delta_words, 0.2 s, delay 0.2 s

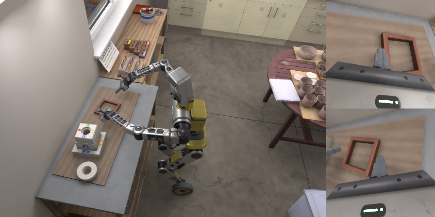R -337 1516 1491, -68 70 -22, -12 19 97, 0. L -434 1551 1256, -56 64 53, 54 -20 82, 0. Base. Camera 1613, 3 75 66, 100 -4 0

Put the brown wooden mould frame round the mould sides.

R left 20 down 27 near 25 tipnear 2 cw 13 tipleft 4 L right 0 B500500500
